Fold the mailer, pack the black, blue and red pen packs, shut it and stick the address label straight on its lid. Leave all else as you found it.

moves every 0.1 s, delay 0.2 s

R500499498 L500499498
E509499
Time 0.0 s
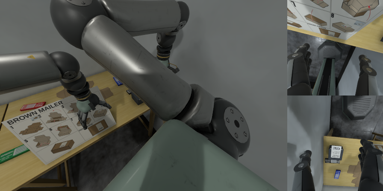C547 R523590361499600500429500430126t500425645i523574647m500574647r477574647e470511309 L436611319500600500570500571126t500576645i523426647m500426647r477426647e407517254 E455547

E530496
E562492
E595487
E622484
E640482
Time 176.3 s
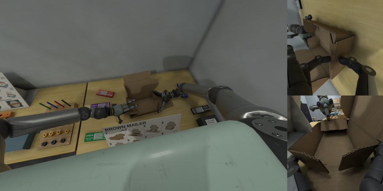C558 R521681348407524473473501596126t500401628i523598631m500601630r477599631e592599311 L470674326565566538436574480017t500518628i523397629m500483631r477397629e370583265 E488558

R500498499t500503502i500496502m500498501r500498501 Lt500500501
R501498499m500498501
R501498498501500500500m500498501
R502499498t500503502r500499501
Rr500499501
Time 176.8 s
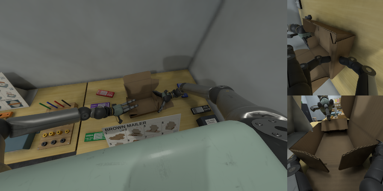C558 R522681347407524473473501596126t500404630i523596633m500597633r477597632e593599311 L470674326565566538436574480017t500518629i523397629m500483630r477397629e370583265 E488558

R501499499m500499500
hold
Rt500503503i500498502m500499501r500499501
Rt500504503i500497502m500499501r500498501
Rt500505503m500498501 Lm500506498
R500498499t500506504i500495503m500497502r500497502
Ri500495503
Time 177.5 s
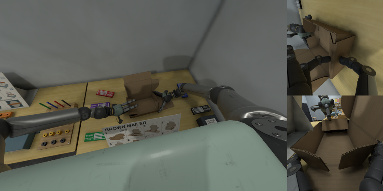C558 R523681347407524473473500596126t500405632i523595633m500595634r477594634e594599311 L470674327565566538436574480017t500518629i523397629m500483630r477397629e370583265 E488558

Rt500505503i500495503m500498501r500497501
Rt500506504i500494503m500498501r500497501
Rt500507504i500494503m500497501r500497501
Rt500509505i500492504m500495502r500496502
Rt500509505i500493504m500495502r500496502
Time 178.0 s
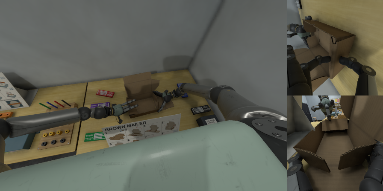C558 R523680347407524473472501596126t500409634i523592635m500591636r477590636e594599311 L470674327565566538436574480017t500518629i523397629m500483631r477397629e370583265 E488558

Rt500508505r500496502
Rt500507505i500494504m500498502
Rt500508505i500494504m500497502r500497502 Lm500505498
Rt500509505i500493505m500496503r500497502
Rt500510505i500492504m500493503r500495502
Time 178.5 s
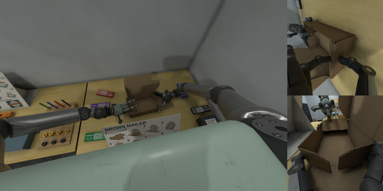C558 R523680347407524473472501596126t500414637i523588637m500586638r477586638e594599311 L470674327564566538436574480017t500518629i523397629m500483631r477397629e370583265 E488558

Rt500511505i500492504m500492503r500495502
Rt500511505i500493504m500492504r500494503 Lt500501501
Rt500511505r500494503
Rt500512506i500497502m500493504r500492504
Rt500513506i500496502m500491504r500491504 L500499499501501496500t500500501
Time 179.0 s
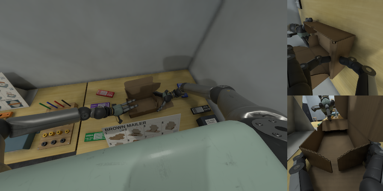C558 R523680347407524473472500596126t500417639i523583640m500582640r477582640e594599311 L470674327564566538436574480017t500519629i523397629m500483631r477397629e370583265 E488558

Rt500514506i500495502m500490504r500490504 L500496498503502489500
Rt500515507i500495503m500489505r500488505 L499494498505503484500t500496499i500501501m500507497r500501501
Rt500516507m500489505 L498493498506502482500t500495498i500503503m500504498r500502502
Rt500517507m500488505r500487505 L498496498505500484500i500504503r500503503
Rt500519507i500494502m500487505r500485506 L500502499r500503503
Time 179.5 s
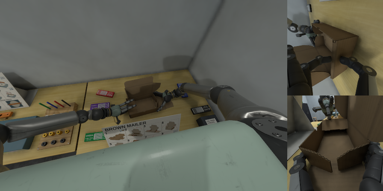C558 R523680347407524473472500596126t500416639i523582641m500581641r477580641e594598310 L469672326575553539448584486016t500520630i523398629m500486630r477398630e369585261 E488558

L501506500501500497500i500502502m500503499r500503502
Rt500519508i500496502m500486506r500484507 L502507500t500497499i500505504m500504498r500502502
L501509499t500497499i500506505m500506498r500502501
Rt500518508i500497502m500485506r500482507 L501512499i500504503m500508498r500501500
L501513499t500498500i500502502m500510497
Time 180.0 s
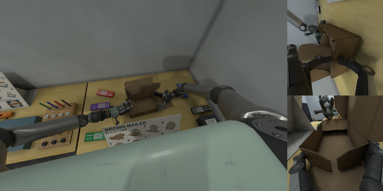C558 R523680347407524473473500596126t500416639i523581641m500580642r477580642e594599311 L469673326581543540458590489013t500515627i523404634m500484629r477404635e370589258 E488558

Lm500512497
Rt500518507i500498501r500481506 Lt500500501m500512497
Lt500502502i500498499m500510499r500495496
Li500497497r500494495
Rt500512506i500502499m500487505r500483506 Li500496497r500493495
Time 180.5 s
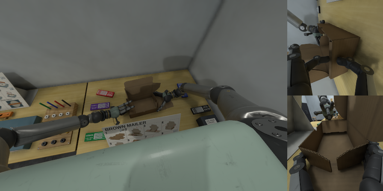C558 R523680348407524474473500596126t500415639i523581642m500579643r477579643e594599311 L469674327581542541459590490015t500513626i523407637m500480630r477409639e371591259 E488558

R498500497t500511505i500504498m500488504r500485505
Rt500506503i500502499m500494503r500492503
R498500496t500501500i500499500m500499500r500499500 Lm500511498
R498500496499500500500i500498501m500500501r500500501 Lr500498498
R498501496t500500499m500499500r500499500 Li500499499
